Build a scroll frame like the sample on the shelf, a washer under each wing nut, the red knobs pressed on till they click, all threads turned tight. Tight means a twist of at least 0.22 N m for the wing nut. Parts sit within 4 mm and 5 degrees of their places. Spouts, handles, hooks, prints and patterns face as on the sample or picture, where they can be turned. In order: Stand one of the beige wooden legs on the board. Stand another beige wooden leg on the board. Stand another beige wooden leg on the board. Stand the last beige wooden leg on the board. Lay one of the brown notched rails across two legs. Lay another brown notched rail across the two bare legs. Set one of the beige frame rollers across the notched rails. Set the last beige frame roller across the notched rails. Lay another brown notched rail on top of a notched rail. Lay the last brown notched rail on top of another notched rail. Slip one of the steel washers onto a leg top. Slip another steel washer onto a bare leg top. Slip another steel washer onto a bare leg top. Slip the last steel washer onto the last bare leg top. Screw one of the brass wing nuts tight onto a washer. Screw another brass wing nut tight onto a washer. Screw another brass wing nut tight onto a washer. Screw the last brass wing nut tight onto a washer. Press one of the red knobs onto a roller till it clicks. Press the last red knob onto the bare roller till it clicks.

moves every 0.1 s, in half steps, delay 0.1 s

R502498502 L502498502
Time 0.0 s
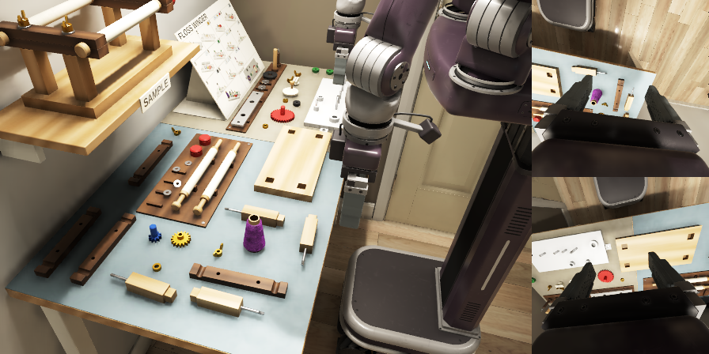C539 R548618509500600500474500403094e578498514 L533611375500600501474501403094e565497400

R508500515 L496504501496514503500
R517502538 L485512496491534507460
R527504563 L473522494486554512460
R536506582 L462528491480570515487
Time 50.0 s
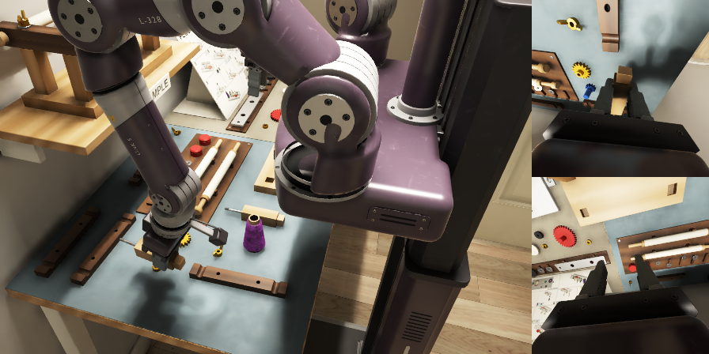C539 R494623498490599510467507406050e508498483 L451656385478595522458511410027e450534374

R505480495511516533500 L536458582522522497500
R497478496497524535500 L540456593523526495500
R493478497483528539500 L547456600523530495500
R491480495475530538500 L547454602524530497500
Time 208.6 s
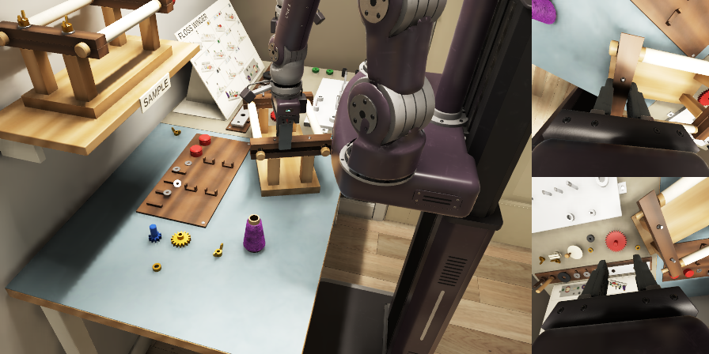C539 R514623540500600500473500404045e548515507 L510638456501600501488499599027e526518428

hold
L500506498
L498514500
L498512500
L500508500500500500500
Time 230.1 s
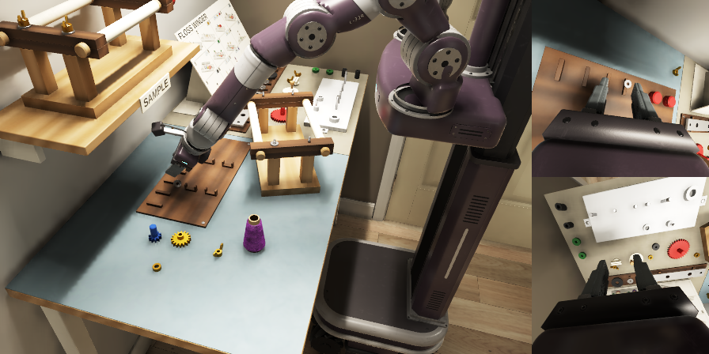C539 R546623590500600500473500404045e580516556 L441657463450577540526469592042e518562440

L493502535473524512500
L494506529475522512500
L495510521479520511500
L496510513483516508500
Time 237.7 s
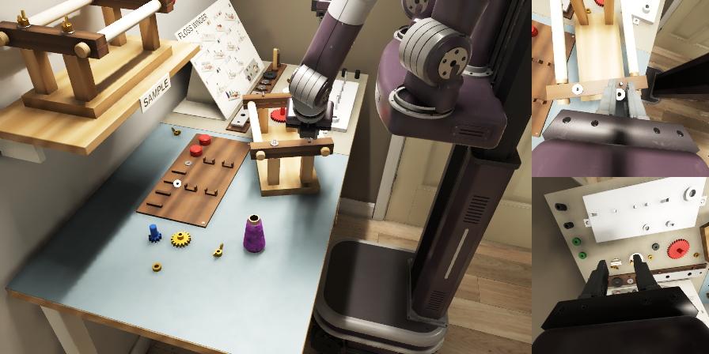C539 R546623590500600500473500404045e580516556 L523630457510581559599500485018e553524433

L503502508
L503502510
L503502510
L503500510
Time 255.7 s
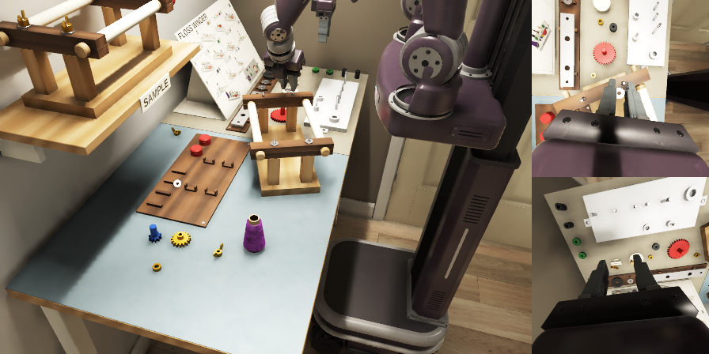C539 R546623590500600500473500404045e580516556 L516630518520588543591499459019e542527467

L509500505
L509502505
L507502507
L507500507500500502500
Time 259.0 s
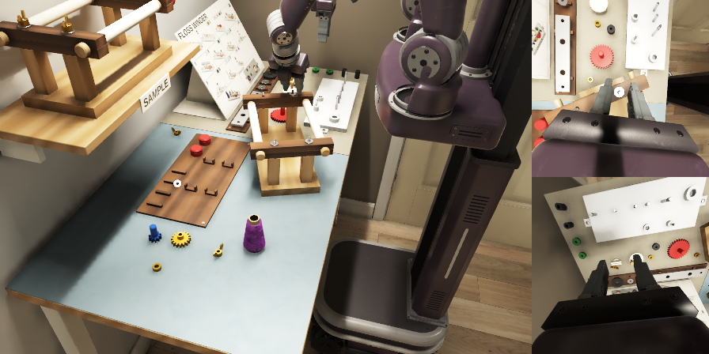C539 R546623590500600500473500404045e580516556 L519633521520588543591500459030e542528469

L499470492
hold
L502496498
L502498498
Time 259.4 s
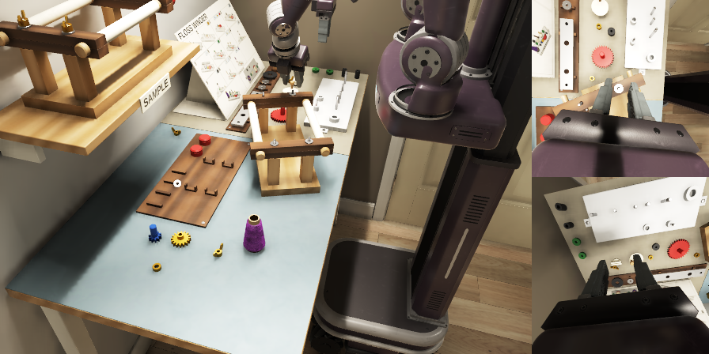C539 R546623590500600500473500404045e580516556 L519628520520588543591500459030e544525467

hold
L499500494497508505500
L492504485492524515500
L482506476488542526500
L475506467485558534500
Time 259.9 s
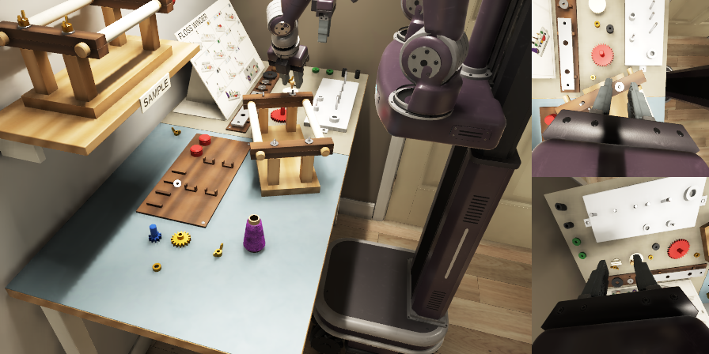C539 R546623590500600500473500404045e580516556 L518629518518591538586504449030e544524468

L471504464481566539500
L466500462481570539500
L462498461481574539500
L458496459483576539500
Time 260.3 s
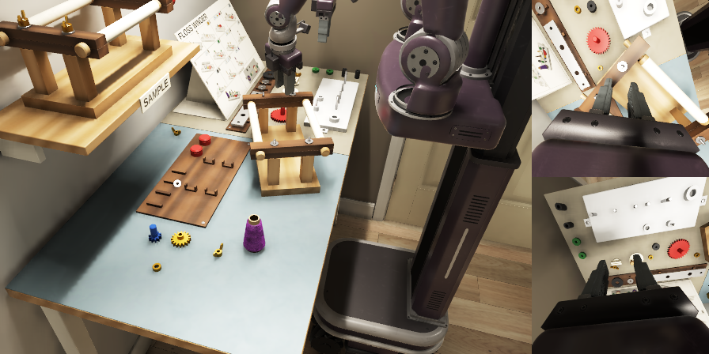C539 R546623590500600500473500404045e580516556 L512630512508597522555514418030e545523469

L456496460485580536500
L454498460485582534500
L452498460485582534500
L452500460489582534500
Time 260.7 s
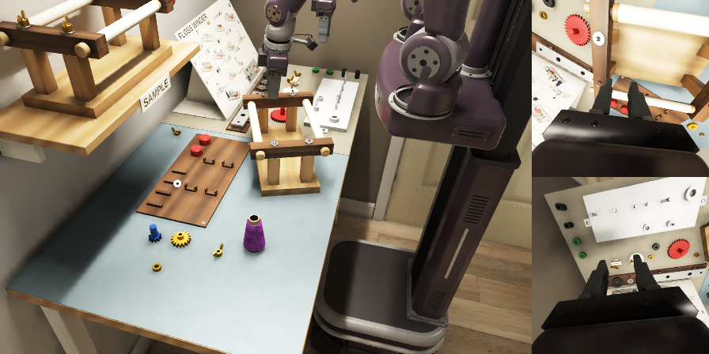C539 R546623590500600500473500404045e580516556 L502630504491599512498512401030e546522467

L452502460489582534500
L450502459487582534500
Re500498500 L450504459485580536500e497510476
L450506459481578537500
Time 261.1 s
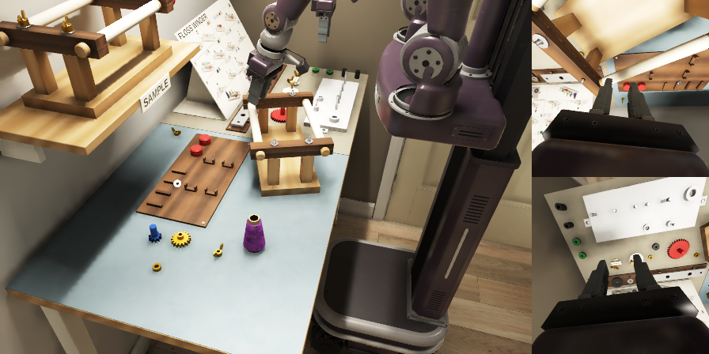C539 R546623590500600500473500404045e580516556 L492630496475596515441497419030e545522463

L450508459475576540500
L449512457471576540500
L449514457467574539500
L449514455463570538500
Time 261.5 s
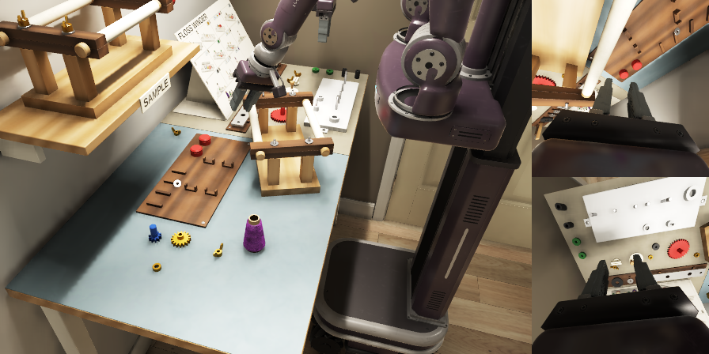C539 R546623590500600500473500404045e580516556 L481633488459589519412466466030e542525459

L451516450461568536500
L450520448456570534500
L446526447456572532500
L444528445456574532500
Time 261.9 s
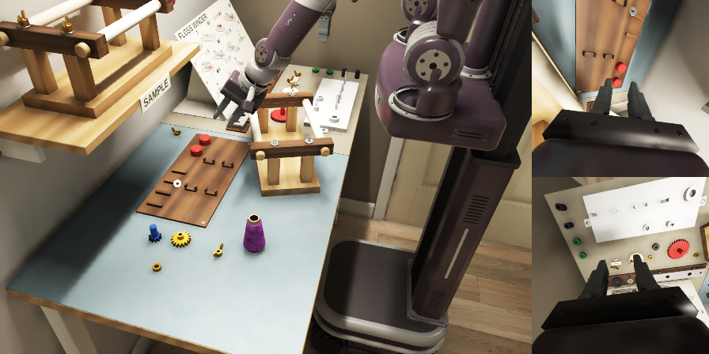C539 R546623590500600500473500404045e580516556 L470637479447582520421443523030e544536453

L444532443458574534500e459544467
Re498496500 L445536441461574536500e452548460
L445538441465574539500
L450540444471572538500
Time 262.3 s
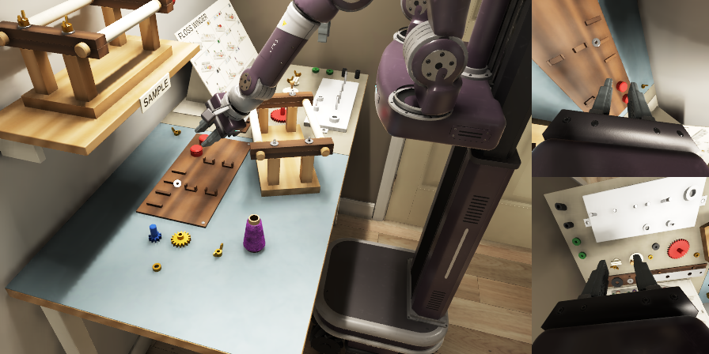C539 R546623590500600500473500404045e580516556 L458644468440575527462444574030e535545447

L454542448473572540500
L459542453478570542500
L464544461480570541500
L472544472479568539500
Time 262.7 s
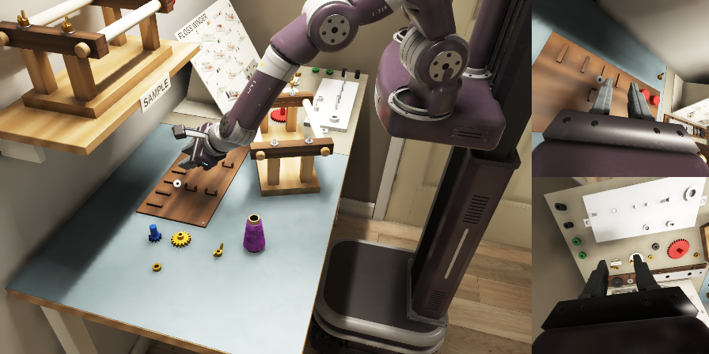C539 R546623590500600500473500404045e580516556 L447653458439565546521458588030e526561435

L482538484481562535500
L491530495486552528500
L498520500491536520500
L500510502495516511500
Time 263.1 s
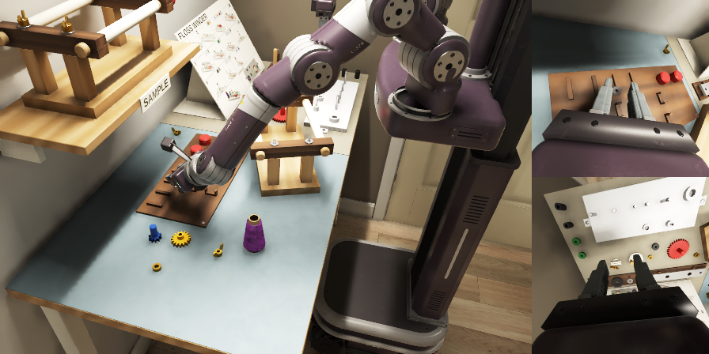C539 R546623590500600500473500404045e580516556 L442661455449558563566479572030e519577427

hold
hold
hold
hold
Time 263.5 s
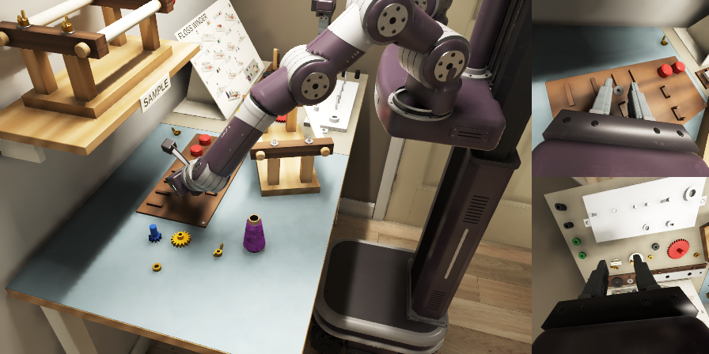C539 R546623590500600500473500404045e580516556 L442663455451557566572484567030e518580427

hold
L502498502
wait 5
L500498500502500502500
L500502502
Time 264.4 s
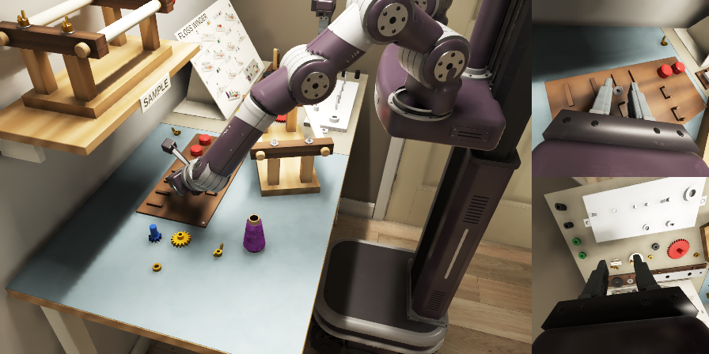C539 R546623590500600500473500404045e580516556 L442663455451557566572484568030e518579427

L499506504
L499508506
L499510504
L499508504
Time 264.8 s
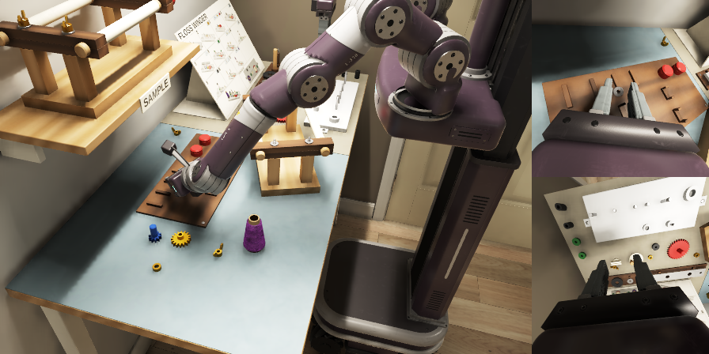C539 R546623590500600500473500404045e580516556 L442664456451556566572484567030e518581427

L499508504
L501508504
L501508506
L499508506
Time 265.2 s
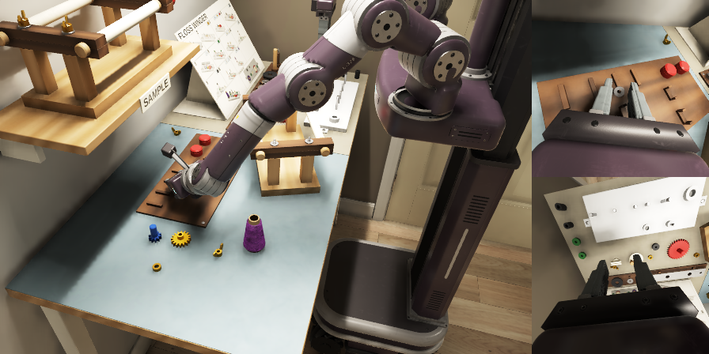C539 R546623590500600500473500404045e580516556 L441667457451556566572484567030e517584428

L499506504
L502498500
hold
hold
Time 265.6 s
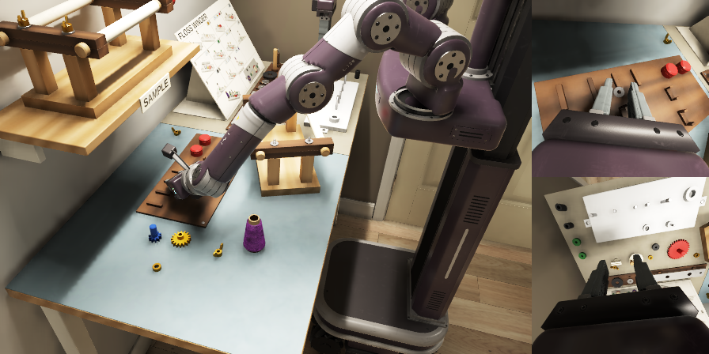C539 R547623590500600500473500404045e580516556 L441667457451556566572484567030e517585428

hold
hold
hold
hold
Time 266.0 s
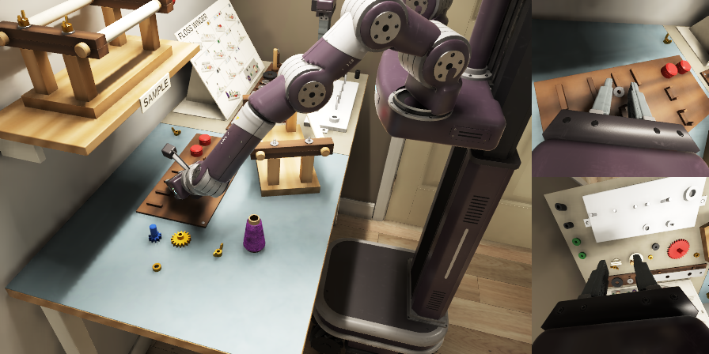C539 R546623590500600500473500404045e580516556 L441667457451556566572484567029e517584428

L502496498
L505480491
L508466485
L507472489500502500500
hold
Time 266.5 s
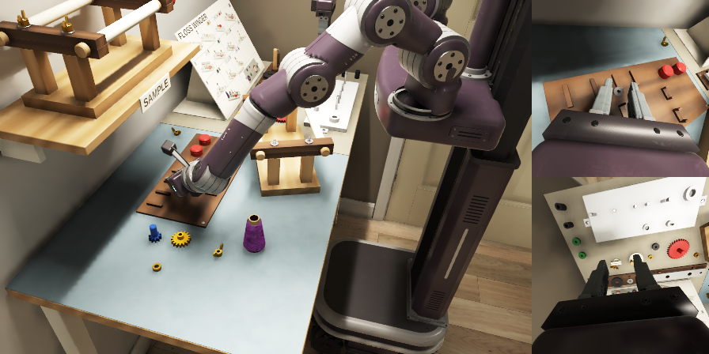C539 R546623590500600500473500404045e580516556 L442663455451556566572484568030e518581427

hold
L500498500
L502494498
L509484491501498506500
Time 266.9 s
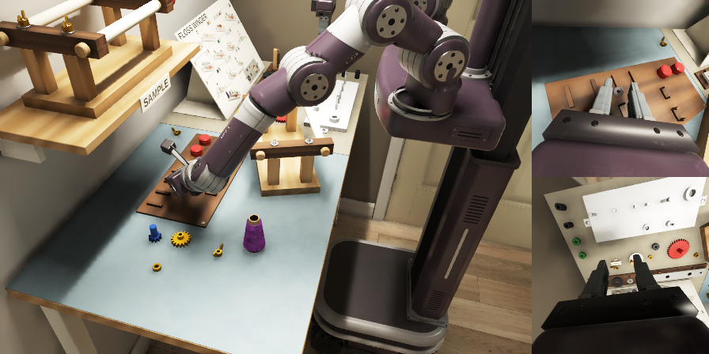C539 R546623590500600500473500404045e580516556 L442663455451556567573484567030e518580427

L514474486504498512513
L512476488504498514500
L507486493504498514500
hold
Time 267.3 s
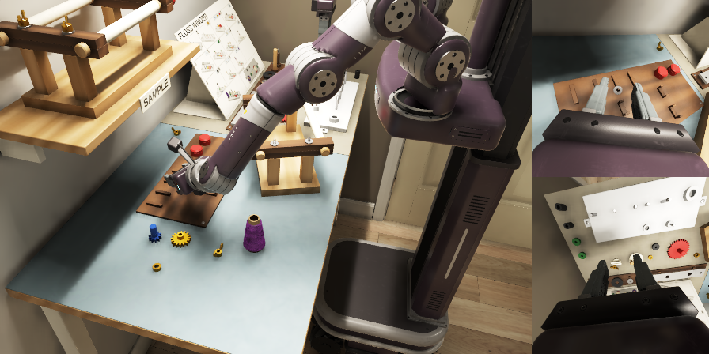C539 R546623590500600500473500404045e580516556 L444658453445550567573489568043e521578425

L502498500
hold
hold
hold
L502498500
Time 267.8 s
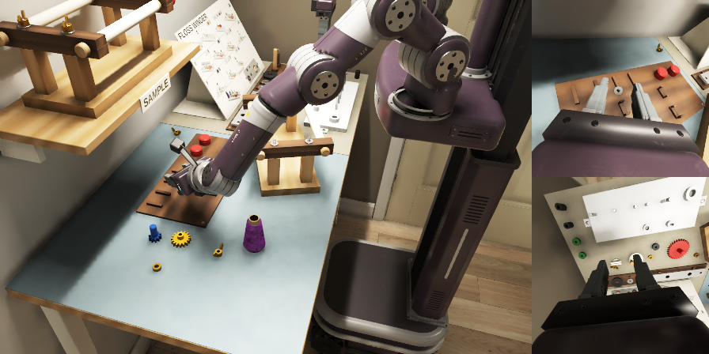C539 R546623590500600500473500404045e580516556 L444658452445550567573489568043e521578425

L499510506
L492530517502502502500
L489542524
L489538520
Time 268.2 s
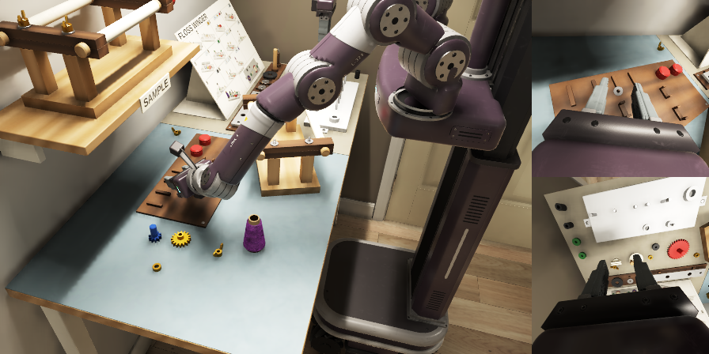C539 R546623590500600500473500404045e580516556 L443663455445549568573488567043e520582426

L492526513
hold
L502502502
hold
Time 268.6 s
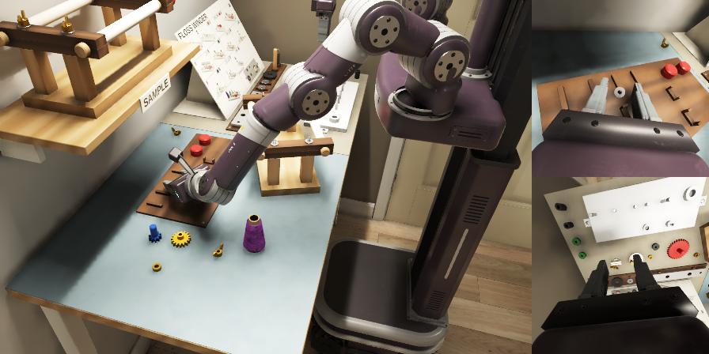C539 R546623590500600500473500404045e580516556 L441667457445548568573489567043e519588427

hold
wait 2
L502500502502500498460
L502500502502500498460
L502500502500500500465
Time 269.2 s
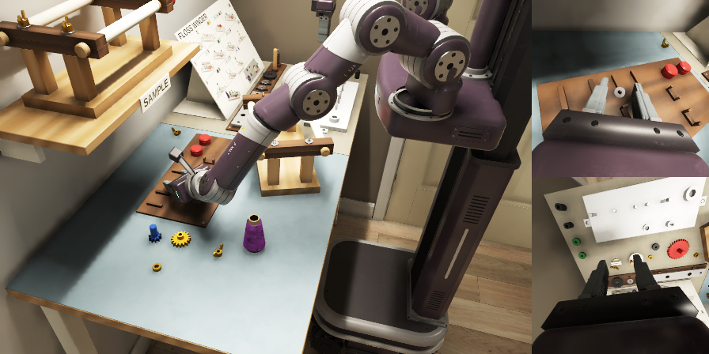C539 R546623590500600500473500404045e580516556 L441667457445548568573489567035e519588427

hold
hold
hold
hold
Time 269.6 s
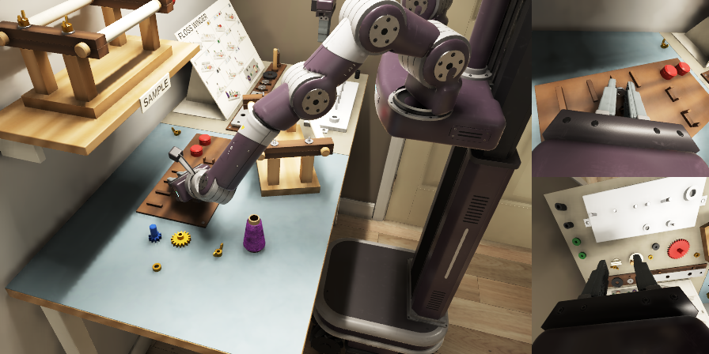C539 R546623590500600500473500404045e580516556 L441667458445548568573489567019e519588427

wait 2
Le493498497
Le481486495
Re496500503 Le471476492
Re498502500 Le469474492
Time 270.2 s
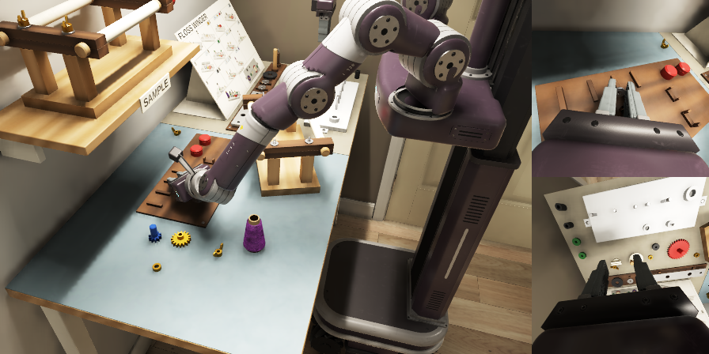C539 R546623590500600500473500404045e580515556 L441667458445548568573489567019e515585427

Re500504500 Le469476492
Le471480492
Re500502500 L504500497e473482492
Le473484492
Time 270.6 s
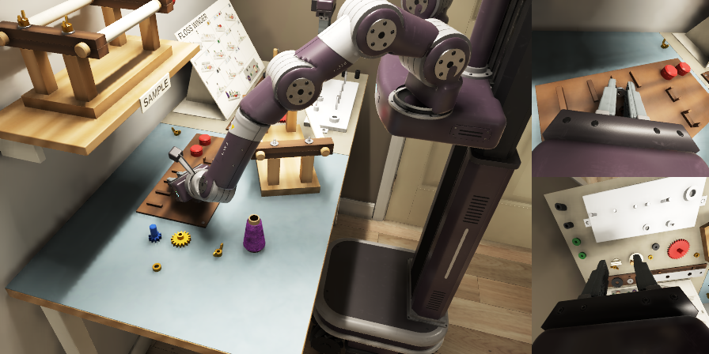C539 R546623590500600500473500404045e580516556 L441667458445548568573489567019e511581425

Le475486493
L504482499500498500500
L507456505
L515436518493492497500
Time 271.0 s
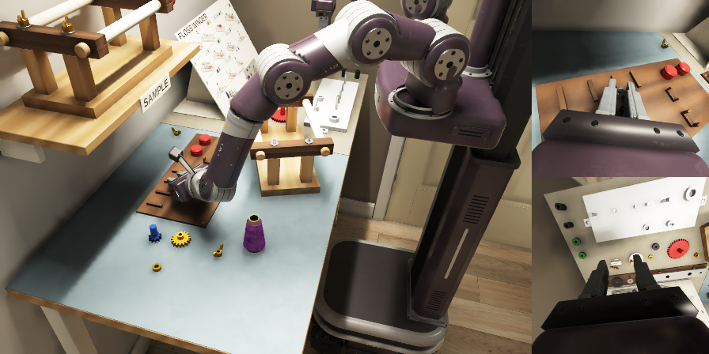C539 R546623590500600500473500404045e580516556 L441667458445549568573488568018e506577424

L536432537485482492500
L548434552482476488500
L555440559484474484500
L553446561487474482500
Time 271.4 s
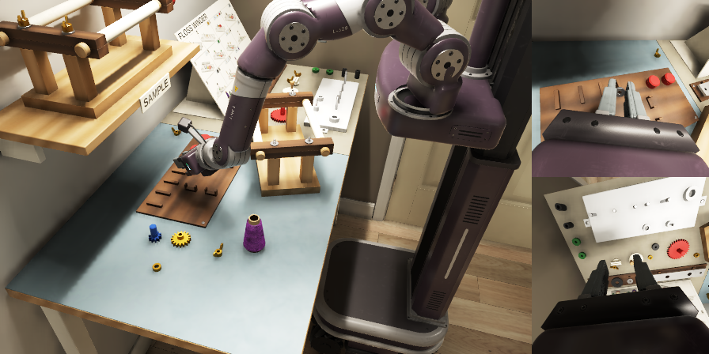C539 R546623590500600500473500404045e580516556 L447653464440556556564492577018e510557433

L553446563491472479500
L554444565493470479500
L556442569495468478500
L558444571499470478500
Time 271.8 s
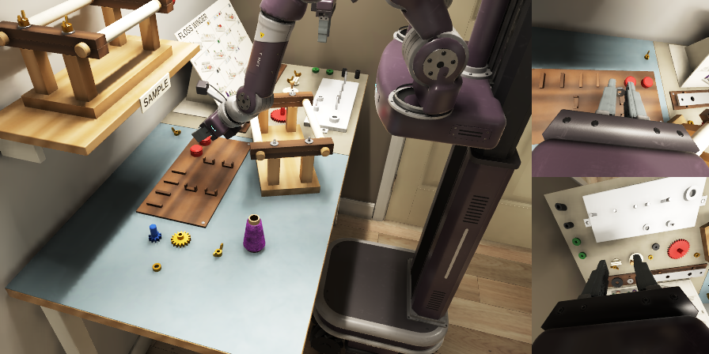C539 R546623590500600500473500404045e580516556 L458642477439568539546490588018e520538449

L561444572501472476500
L562448570498482474500
L564454566494496471500
L554466551492506473500
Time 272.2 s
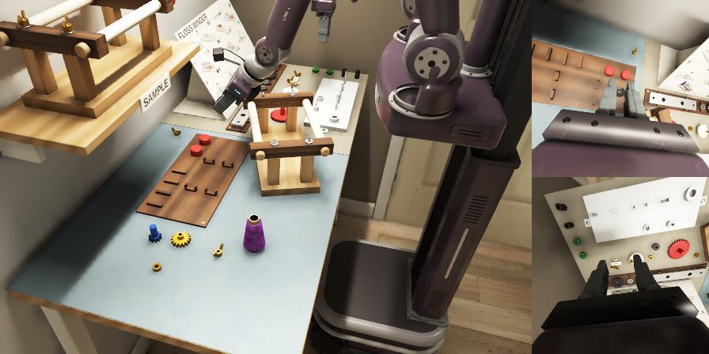C539 R546623590500600500473500404045e580516556 L470631491445579527526486596018e534525461

L537478535493508479500
L528486524492506483500
L525492517492506485500
L529494518492506483500
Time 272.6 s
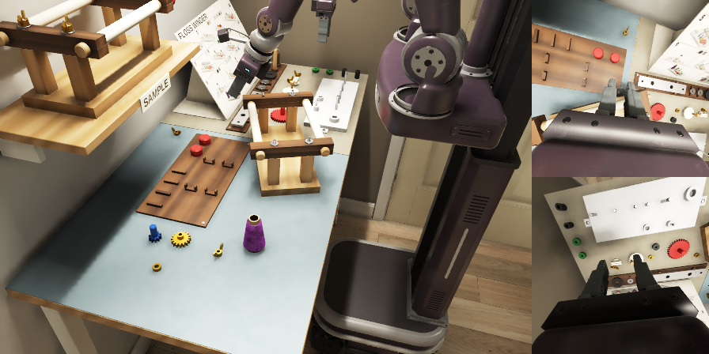C539 R546623590500600500473500404045e580516556 L479626499459588523527487595018e538518465

L540496527493502477500
L547496532492496473500
L547500534492490483500
L545506532493486493500
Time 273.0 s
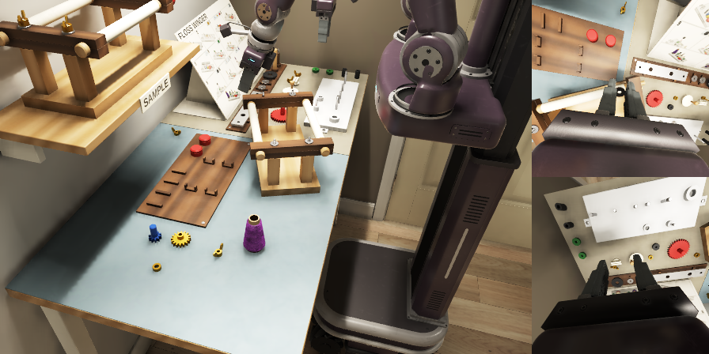C539 R546623590500600500473500404045e580516556 L486625505473595518526489596018e539516469

L541510531492486501500
L536512525493490505500
L534516524493494509500
L529518520495496509500
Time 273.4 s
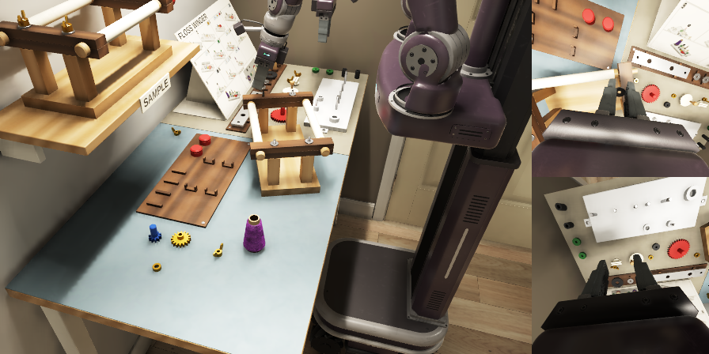C539 R546623590500600500473500404045e580516556 L495627511473596509518495598018e543518475

L524516515497496508500
L518514510499498506500
L510508503
L504502499
